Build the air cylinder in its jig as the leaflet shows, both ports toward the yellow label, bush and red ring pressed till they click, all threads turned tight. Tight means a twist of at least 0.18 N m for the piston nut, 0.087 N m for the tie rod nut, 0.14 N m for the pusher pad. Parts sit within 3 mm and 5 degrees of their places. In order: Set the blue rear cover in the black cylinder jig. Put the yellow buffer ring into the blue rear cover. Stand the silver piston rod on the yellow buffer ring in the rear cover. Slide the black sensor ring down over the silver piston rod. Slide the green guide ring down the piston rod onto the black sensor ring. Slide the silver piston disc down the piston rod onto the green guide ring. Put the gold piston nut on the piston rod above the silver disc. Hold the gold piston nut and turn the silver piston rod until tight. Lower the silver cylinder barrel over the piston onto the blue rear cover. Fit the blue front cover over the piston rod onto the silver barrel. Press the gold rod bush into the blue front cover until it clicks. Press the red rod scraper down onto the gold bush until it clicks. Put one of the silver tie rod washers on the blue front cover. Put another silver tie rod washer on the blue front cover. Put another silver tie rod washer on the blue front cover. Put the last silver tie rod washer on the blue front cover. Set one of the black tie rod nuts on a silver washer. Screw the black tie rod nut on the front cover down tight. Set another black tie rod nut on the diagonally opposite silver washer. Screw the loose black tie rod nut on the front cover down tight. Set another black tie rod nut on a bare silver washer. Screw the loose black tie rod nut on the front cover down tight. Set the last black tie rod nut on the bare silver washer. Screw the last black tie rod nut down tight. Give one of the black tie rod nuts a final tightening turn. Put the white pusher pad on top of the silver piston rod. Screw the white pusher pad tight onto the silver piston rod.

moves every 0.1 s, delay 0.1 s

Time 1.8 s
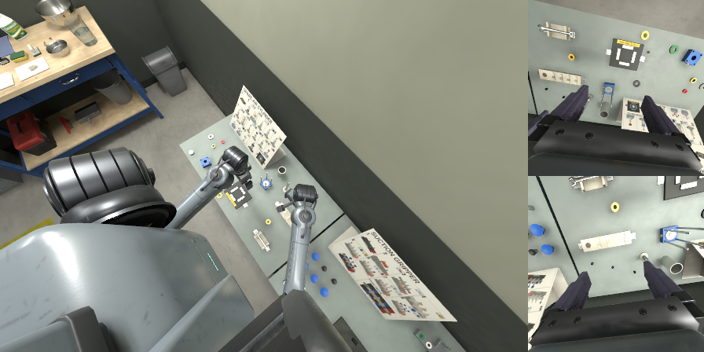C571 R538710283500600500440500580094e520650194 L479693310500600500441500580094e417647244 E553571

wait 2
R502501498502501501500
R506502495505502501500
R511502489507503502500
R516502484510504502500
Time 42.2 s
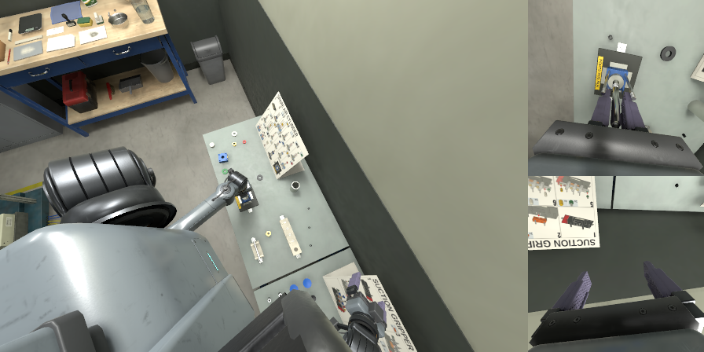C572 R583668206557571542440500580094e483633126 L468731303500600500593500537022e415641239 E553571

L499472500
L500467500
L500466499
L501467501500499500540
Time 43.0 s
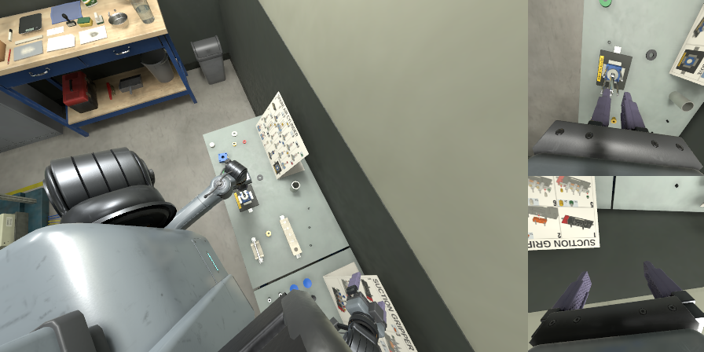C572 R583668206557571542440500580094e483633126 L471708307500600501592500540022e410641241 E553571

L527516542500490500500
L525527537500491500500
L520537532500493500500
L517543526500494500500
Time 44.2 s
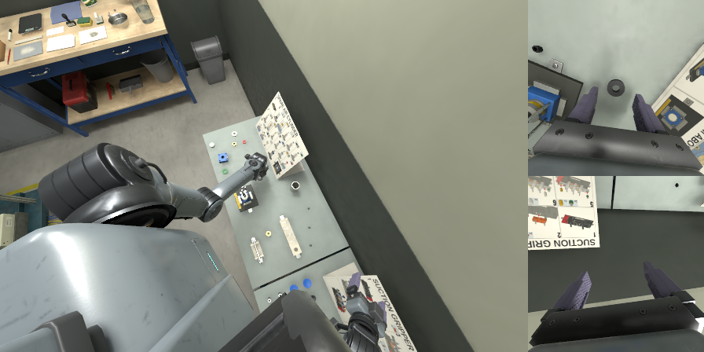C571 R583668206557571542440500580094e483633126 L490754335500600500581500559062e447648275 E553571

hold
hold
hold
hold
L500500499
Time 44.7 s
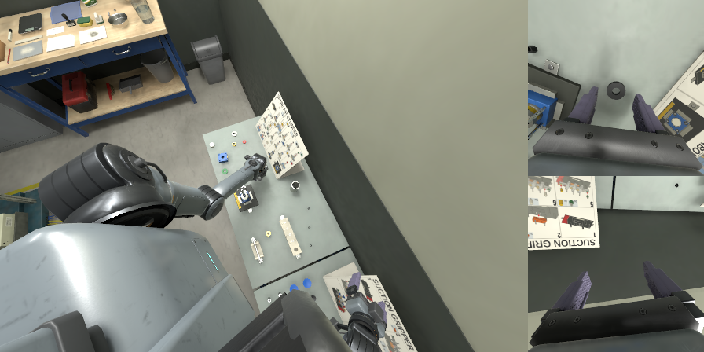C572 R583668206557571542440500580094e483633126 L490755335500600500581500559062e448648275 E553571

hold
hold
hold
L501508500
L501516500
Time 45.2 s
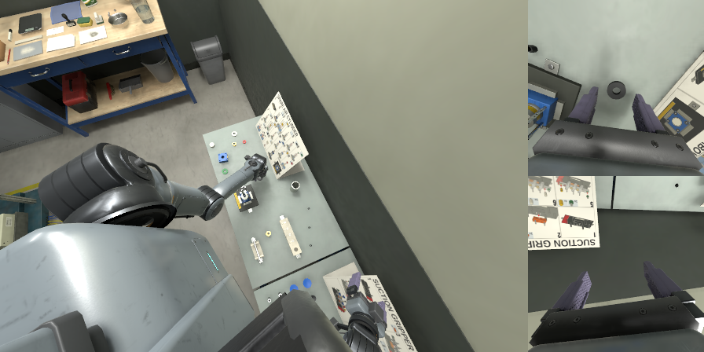C572 R583668206557571542440500580094e483633126 L490755335500600500581500559062e447648275 E553571

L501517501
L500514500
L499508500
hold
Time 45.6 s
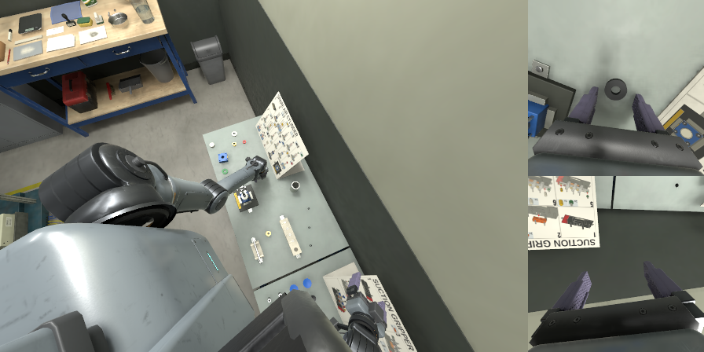C572 R583668206557571542440500580094e483633126 L490762335500600500581500559062e451646281 E553571

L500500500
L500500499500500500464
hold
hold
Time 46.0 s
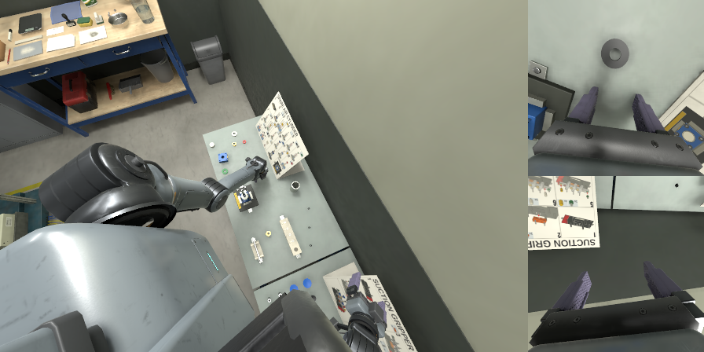C572 R583668206557571542440500580094e483633126 L490763335500600500581500559062e451646281 E553571

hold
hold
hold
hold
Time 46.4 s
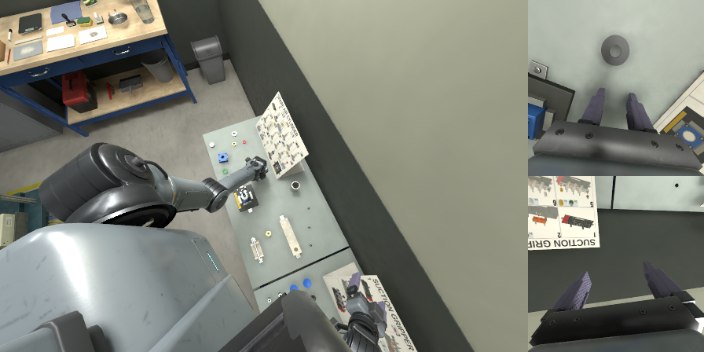C572 R583668206557571542440500580094e483633126 L490763335500600500581500559032e451646281 E553571

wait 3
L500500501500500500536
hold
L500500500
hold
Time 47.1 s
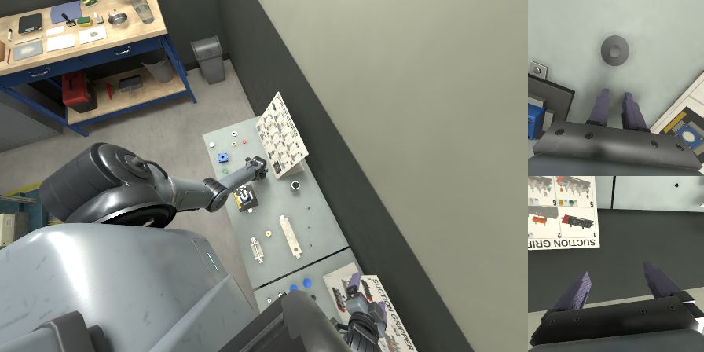C572 R583668206557571542440500580094e483633126 L490763335500600500581500559026e451646282 E553571

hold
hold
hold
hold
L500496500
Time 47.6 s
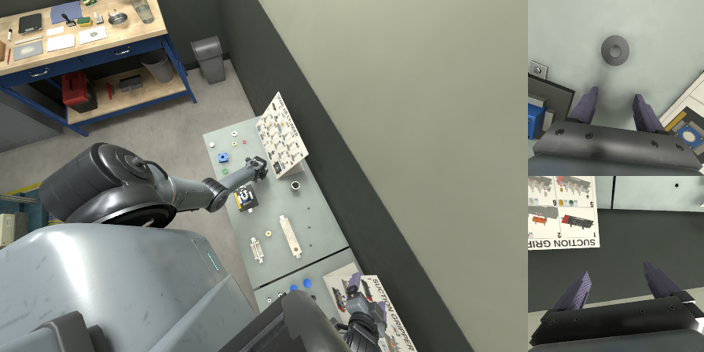C572 R583668206557571542440500580094e483633126 L490763335500600500581500559062e451646282 E553571

L500490500
L500485501500499501500
L499482502
L492483508500496500500e494502489
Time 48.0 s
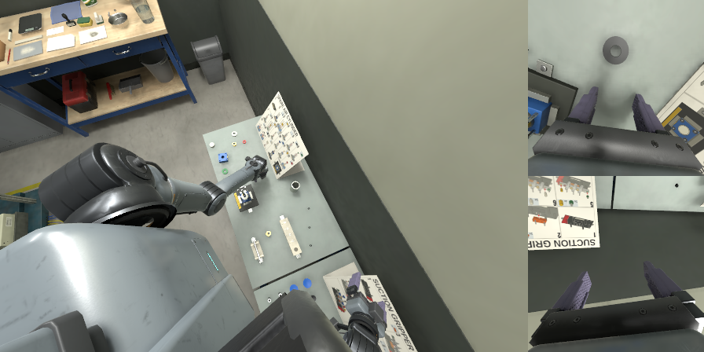C572 R583668206557571542440500580094e483633126 L490759335500600500580500560062e449647278 E553571

L482487516500490500500e496501495
L476492522500487500500e497500502
L474496524500486500500e497499508
L479501520500488500500e500498511
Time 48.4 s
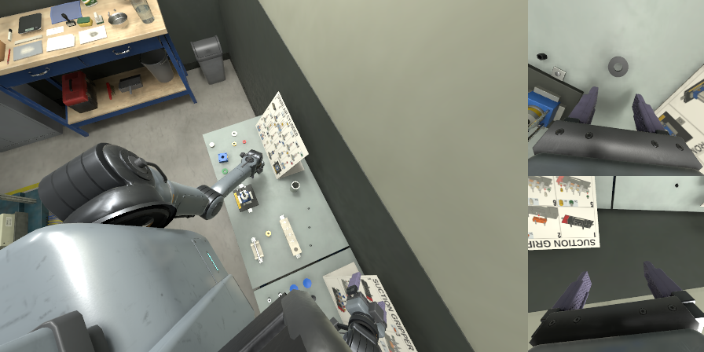C572 R583668206557571542440500580094e483633126 L483753341500600500572500569062e447648276 E553571

L486508513500492500500
L493509506500496500500
hold
L500501500
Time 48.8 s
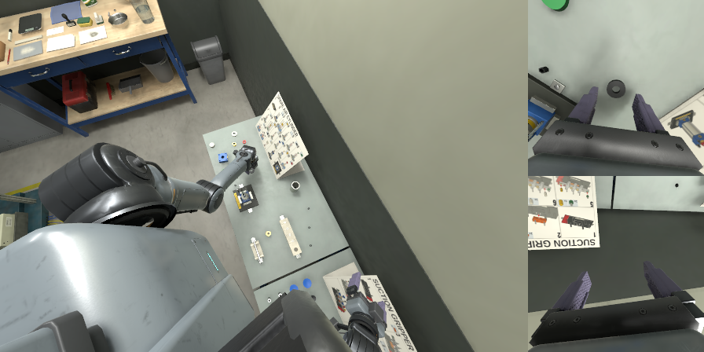C572 R583668206557571542440500580094e483633126 L476755348500600500562500578062e447647281 E553571

hold
hold
L499508500
L499516500
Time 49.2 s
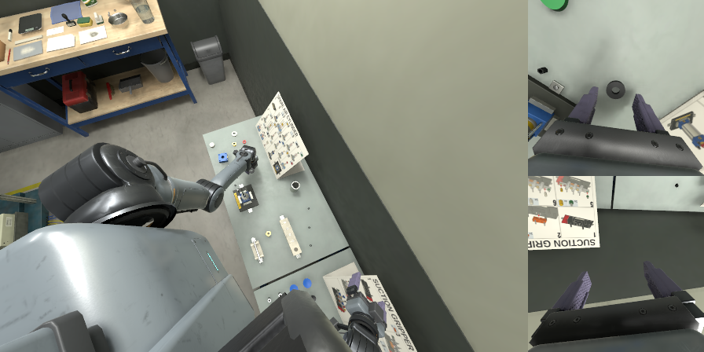C572 R583668206557571542440500580094e483633126 L476756348500600500562500578062e447647281 E553571

L500517501
L500513501501500500500
L500508499
hold
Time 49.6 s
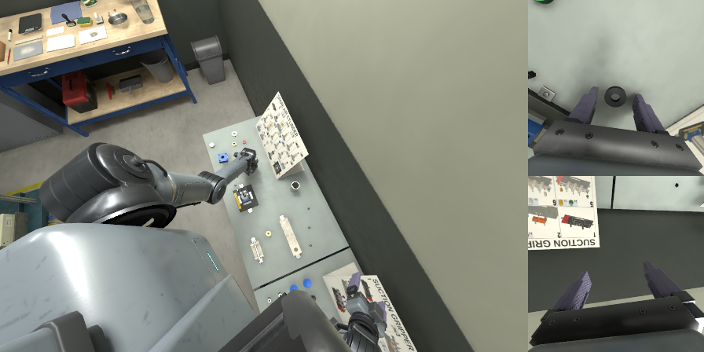C571 R583668206557571542440500580094e483633126 L476763348500600500562500578062e449645288 E553571

hold
L500499501500500500464
L500500500
hold
hold
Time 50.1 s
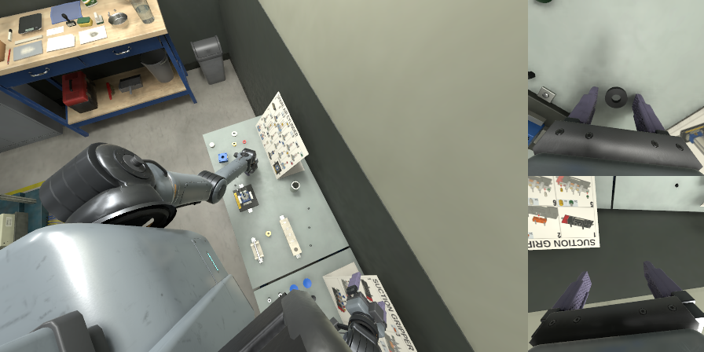C572 R583668206557571542440500580094e483633126 L476763348500600500562500578062e450645288 E553571

hold
hold
hold
hold
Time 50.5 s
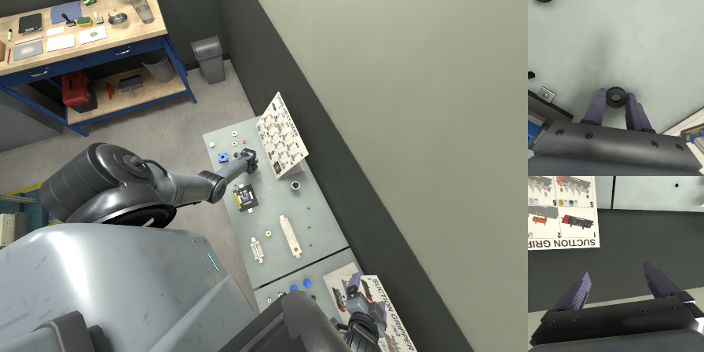C572 R583668206557571542440500580094e483633126 L476763348500600500562500578036e450645288 E553571

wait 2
L500492500
L500481499
L498470492500502500500
L498461486500504500500
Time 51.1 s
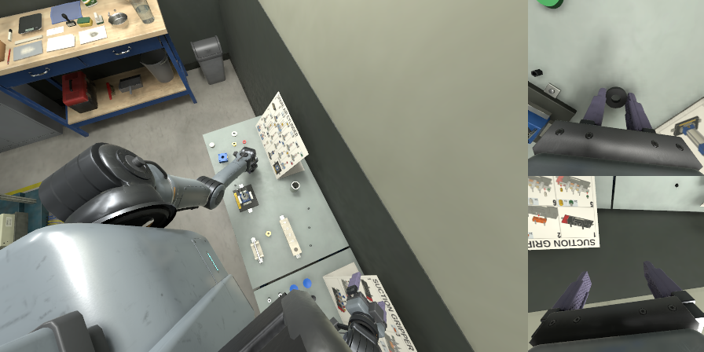C571 R583668206557571542440500580094e483633126 L476757347500600501563500578036e448646284 E553571

L497457481499506500500
L496457477499508500500e480502461
L496458474499509500500e479500463
L496459471499509500500e476498466
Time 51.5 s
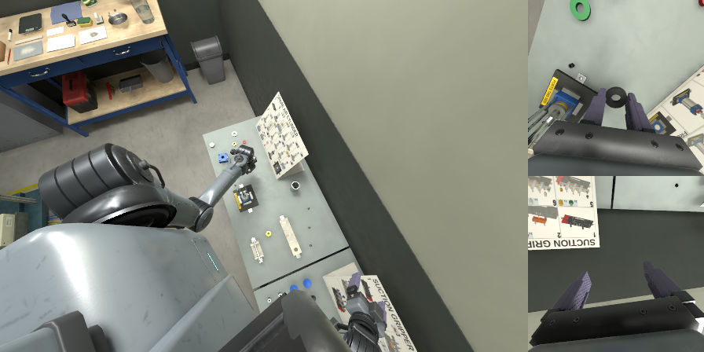C571 R583668206557571542440500580094e483633126 L475738339500600500570500571036e439649265 E553571

L495460470500510501500e474496469
L494461469500511501500e474494471
L495463467499511500500e473492473
L494465465499512500500
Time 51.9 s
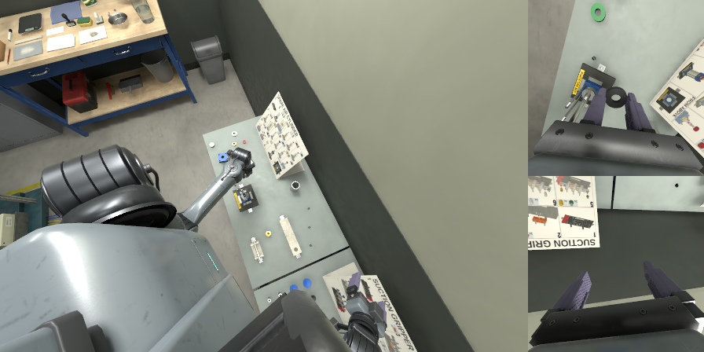C572 R583668206557571542440500580094e483633126 L472721326500600501580500560036e427647252 E553571

L493467463499513500500
L494471462499513500500
L495482466499511500500
L495493471499509500500
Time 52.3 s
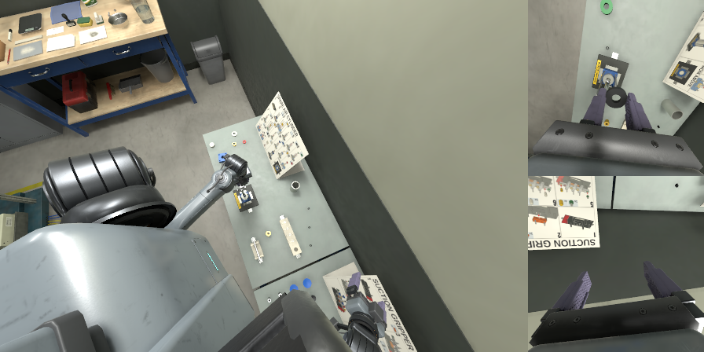C572 R583668206557571542440500580094e483633126 L470707310500600500590500544036e414642241 E553571

L497505481500506500500
L499513491500503500500
L500510497
hold
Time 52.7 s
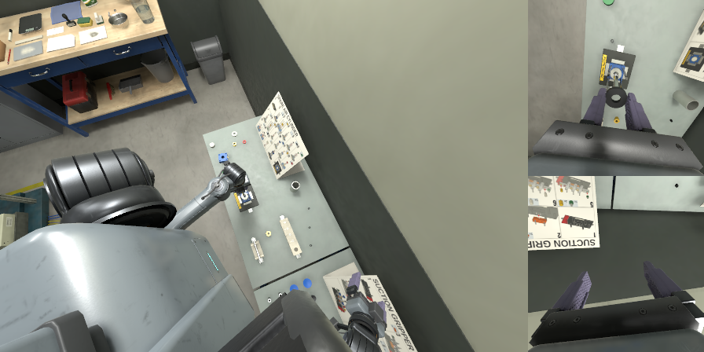C572 R583668206557571542440500580094e483633126 L468710303500600500593500537036e407639238 E553571

hold
hold
L500509501500501500500
L499520501
L499526500
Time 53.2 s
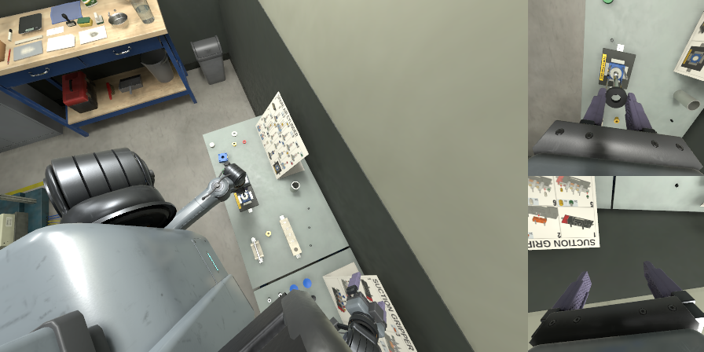C572 R583668206557571542440500580094e483633126 L468712303500600500593500537036e408639238 E553571

L500529500
L500531500
L500531500e510504503
L500527500
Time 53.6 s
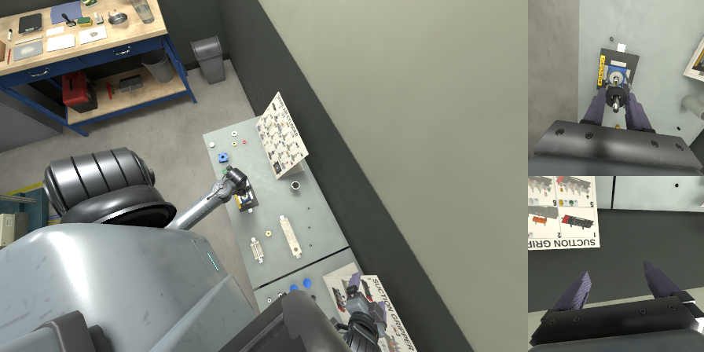C572 R583668206557571542440500580094e483633126 L468724303500600500593500537036e411640239 E553571

L500521500500500500510
L499512501500500500508
hold
hold
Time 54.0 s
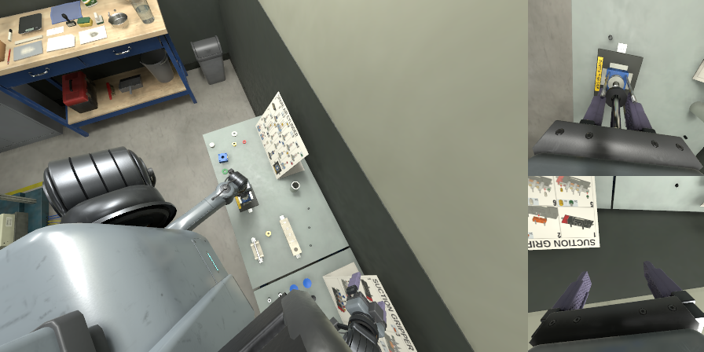C572 R583668206557571542440500580094e483633126 L468734303500600500593500536036e414642241 E553571

hold
hold
hold
hold
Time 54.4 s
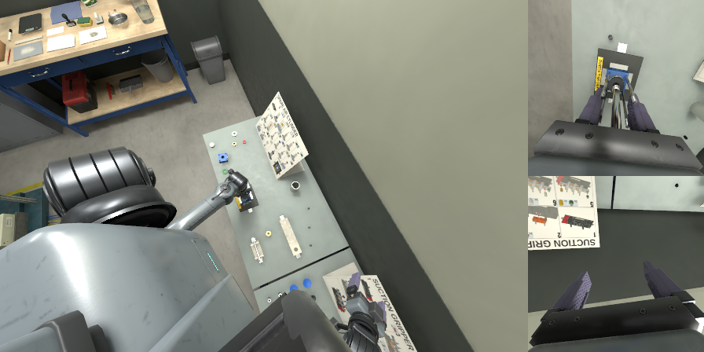C572 R583668206557571542440500580094e483633126 L468734303500600500593500536044e414642240 E553571

L500490500
L500480500
L500473500
L500468500
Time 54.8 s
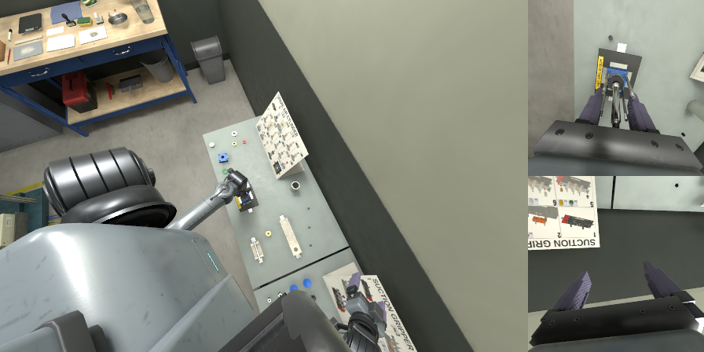C572 R583668206557571542440500580094e483633126 L468729303500600500593500536044e413641240 E553571

L500465500
L500466501500499500518
L500469505500496500500
L500472511500491500500
